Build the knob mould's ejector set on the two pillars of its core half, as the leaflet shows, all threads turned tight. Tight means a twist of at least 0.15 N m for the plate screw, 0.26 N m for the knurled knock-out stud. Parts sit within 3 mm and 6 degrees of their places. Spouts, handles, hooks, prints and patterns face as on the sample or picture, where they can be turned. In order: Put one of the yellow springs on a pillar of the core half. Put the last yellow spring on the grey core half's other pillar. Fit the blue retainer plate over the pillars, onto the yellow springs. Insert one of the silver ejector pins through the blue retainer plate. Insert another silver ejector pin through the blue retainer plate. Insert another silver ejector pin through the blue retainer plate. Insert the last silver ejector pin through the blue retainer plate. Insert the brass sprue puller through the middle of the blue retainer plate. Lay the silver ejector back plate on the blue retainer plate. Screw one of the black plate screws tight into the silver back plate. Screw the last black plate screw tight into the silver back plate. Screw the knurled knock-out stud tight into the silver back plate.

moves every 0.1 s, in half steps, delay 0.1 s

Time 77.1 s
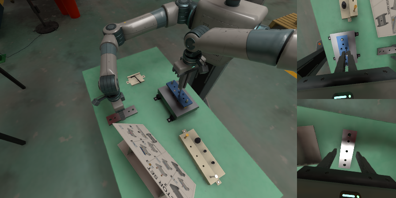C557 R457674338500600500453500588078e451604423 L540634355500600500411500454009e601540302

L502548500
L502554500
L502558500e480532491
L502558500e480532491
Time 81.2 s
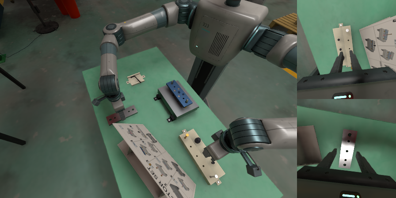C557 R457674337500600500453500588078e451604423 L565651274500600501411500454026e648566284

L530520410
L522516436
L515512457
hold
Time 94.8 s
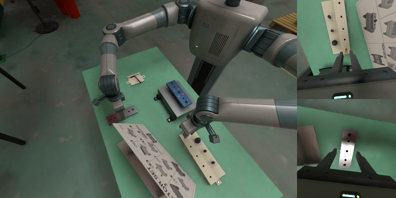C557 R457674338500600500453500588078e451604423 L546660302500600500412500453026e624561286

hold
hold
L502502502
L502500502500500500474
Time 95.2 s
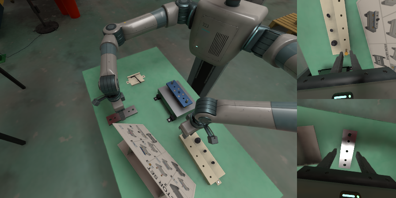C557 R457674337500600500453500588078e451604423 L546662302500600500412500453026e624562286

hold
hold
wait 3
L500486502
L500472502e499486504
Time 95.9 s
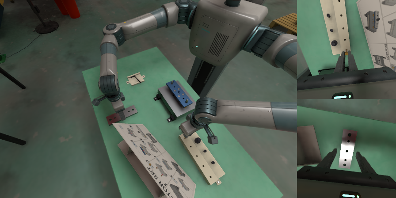C557 R457674338500600500453500588078e451604423 L546662302500600500412500453012e624562286

L500454502e503474508
L501440504
L500420514
L499404531
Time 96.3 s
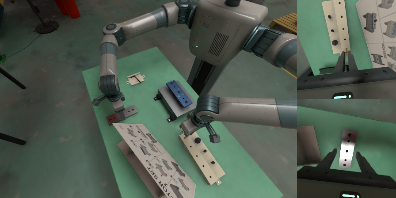C557 R457674337500600500453500588078e451604423 L546656302500600500412500453012e625558287

L496396563
L493398592e481432532
L491404615
L490408625
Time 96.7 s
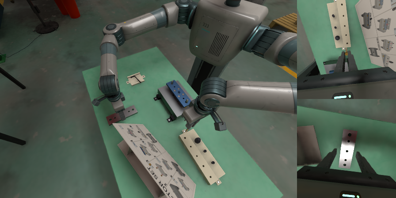C557 R457674337500600500453500588078e451604423 L546640311500600500412500453012e624548292

L491410629500502500500
L491414631
L490430637e446434554
L489454644e434440556
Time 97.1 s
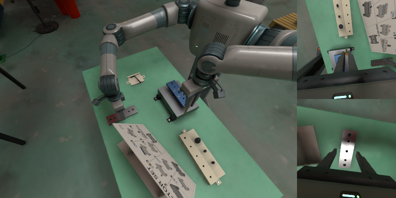C557 R457674338500600500453500588078e451604423 L544627331500600499411499454012e618536299

L489486644e422454556
L490516635e413472551
L492538613e417490540
L494552584e428504528
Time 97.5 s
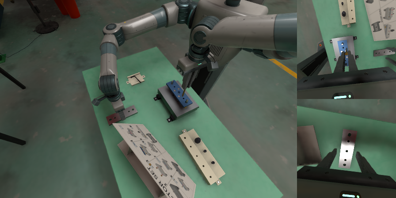C557 R457674338500600500453500588078e451604423 L542624353500600499411499454012e606529308

L499550553
L501540528
L502524512
L503512504
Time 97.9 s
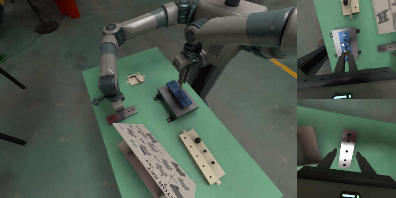C557 R457674338500600500453500588078e451604423 L541632361500600500411500454012e599531310

hold
hold
hold
hold
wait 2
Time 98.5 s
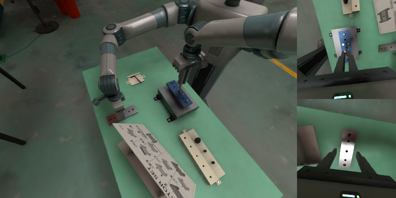C557 R457674338500600500453500588078e451604423 L541633361500600500411500454012e599531310

L504498499
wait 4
L502502502
L502506502
L502510502
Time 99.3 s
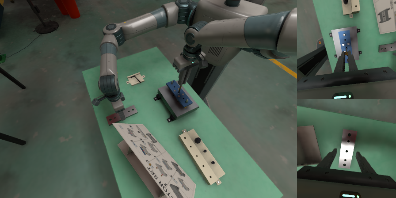C557 R457674338500600500453500588078e451604423 L541633361500600500411500454012e599531310

L502512502
L502514502
L502512502
L502510502
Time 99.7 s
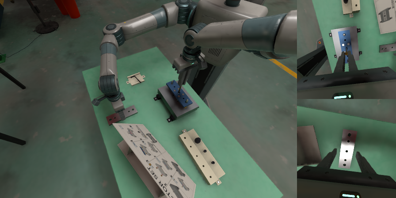C557 R457674338500600500453500588078e451604423 L541635361500600500411500454012e597532309

L502506502
hold
hold
hold
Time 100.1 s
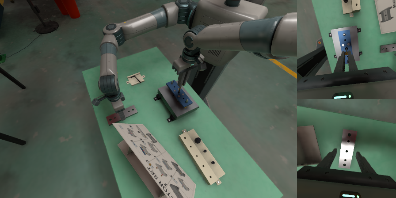C557 R457674338500600500453500588078e451604423 L541637361500600500411500454012e597533309

L502508500
L502518500
L502532500
L502540500
L502546500e477524496
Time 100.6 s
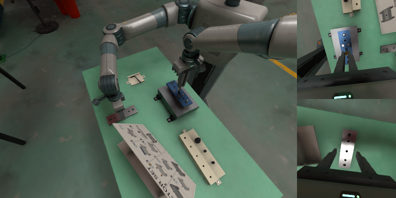C557 R457674338500600500453500588078e451604423 L541640361500600500411500454012e595535308

L502548500e475524496
L502550500
L502550502
L502542500
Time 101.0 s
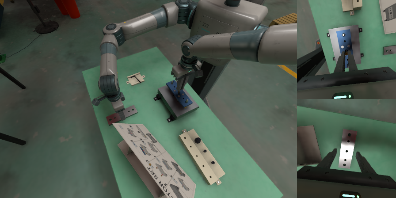C557 R457673338500600500453500588078e451604423 L541648361500600500411500454011e591538308

L502532502
L502518502
hold
hold
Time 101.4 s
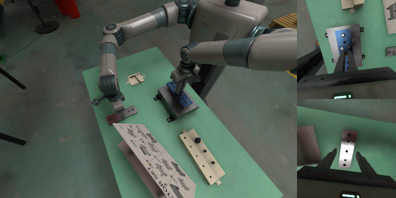C557 R457674338500600500453500588078e451604423 L541653361500600500411500454012e589541308

hold
hold
L502500500500500500514
hold
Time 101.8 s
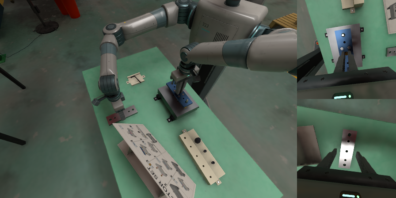C557 R457674338500600500453500588078e451604423 L541653361500600500411500454026e589541308

hold
hold
L504498501
hold
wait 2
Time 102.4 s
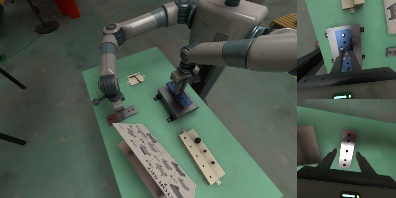C557 R457674338500600500453500588078e451604423 L541653361500600500411500454026e589541308

hold
R502508502500502500500
R503520504
R503532506
R503540508
R503538506
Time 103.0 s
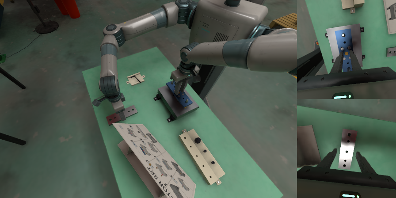C557 R457677338500600500454500589078e451606423 L541653361500600500411500454026e589541308

R503530504
R502518502
hold
hold
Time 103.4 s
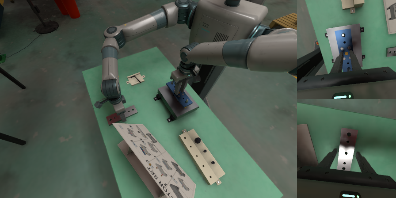C557 R457682338500600500454500589078e451608424 L541653361500600500411500454026e589541308

R504498501500500500460
R502498502500500500460
R502498502500500500460
R502498502500500500490
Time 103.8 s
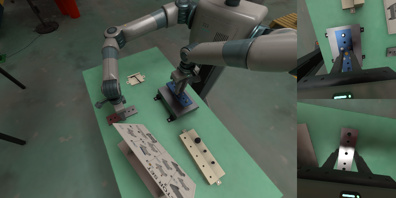C557 R457682339500600500454500589057e451608424 L541653361500600500411500454026e589541308

R502498502500500500490
R502498500500500500490
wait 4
L502488500
R502496502 L504474497500498500500
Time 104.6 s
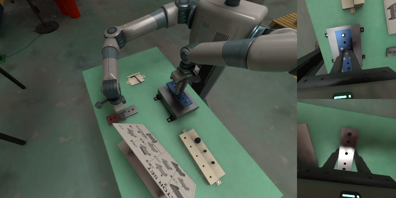C557 R457682338500600500454500589058e451608424 L541653361500600500411500454026e589541308

R502484502 L509452482500488500500
R504468501 L517438459500476500500e565468487
R517436505500492500500 L534438421500452500500e599468473
R538406508500482500500 L546450389500432500500e621478462
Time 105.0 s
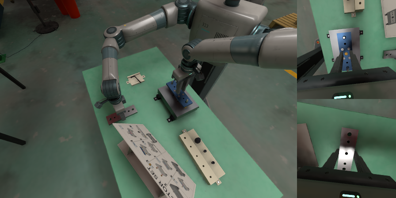C557 R457680339500600500453500588058e451607424 L542645356500600500417500445026e598536306

R578390519500460502500 L559474365500416500500e630496454
R618396529500440502500 L565500353500410500500e626512453
R646408539500424500500 L565526351500410500500e615538446
R659416543502416500500 L561546354498412500500e610582431
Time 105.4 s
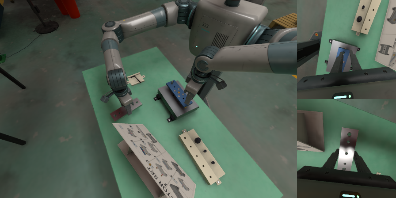C557 R472665342499600500432500573058e450599425 L551643334500600501450500414026e618536299

R661418544502414500500 L559562356498412498500e605610426
R664418546502414500500 L559570356498414498500e602626430
R666418545502414500500 L559574356498414498500e595610448
R666418547500414498500 L558572361498416500500e592610458
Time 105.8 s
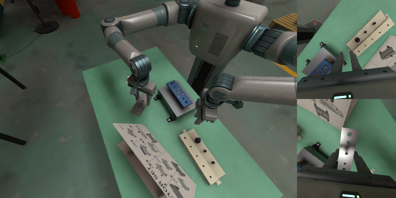C557 R496653349499600500406499535058e452593420 L560653311500600501494501400026e636553288

R666420547500412498500 L554572373498422500500e576598469
R666426547500412498500 L548568387498430500500e559584478
R660440546502414500500 L538564409498442498500e542572483
R651458544502420500500 L529558428498456498500e528564487
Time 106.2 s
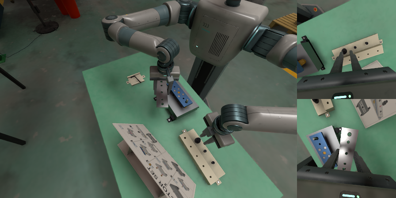C557 R522643355499600500401499489058e458587409 L568664293500600501534501406026e647567284

R628482538502432500500 L518546452498470500500e519550491
R602500530500446498500 L512532472498482500500e511534494
R566514521500464498500 L504516487e501522496
R537520514 L502506498498496500500e498508498
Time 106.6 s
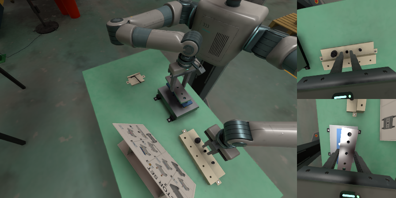C557 R539642360499600500409499457058e465586399 L571671286500600501546501411026e650573283

Le496504499
hold
R503496504
hold
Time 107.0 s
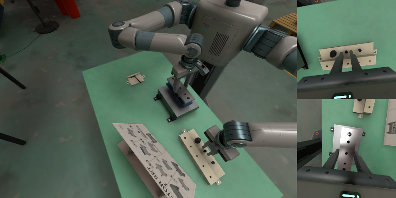C557 R541644361500600500411500454058e466588398 L570671286500600500547500412026e650574283

hold
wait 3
R499494504 L499496504
L497496505
hold
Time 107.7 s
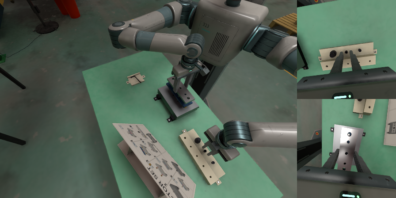C557 R541645361500600500411500454058e466588398 L570671286500600500547500412026e650574283

hold
hold
L501498504
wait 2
R501498504
R501504506
R501514506
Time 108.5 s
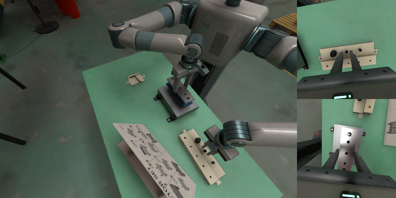C557 R541645361500600500411500454058e466588398 L570671286500600500547500412026e650574283

R501520506
R501524504
R501524504
R501520504
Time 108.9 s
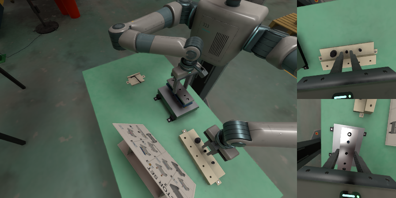C557 R541649361500600500411500454058e466591398 L570671286500600500547500412026e650574283

R501516504
R501508504
hold
hold
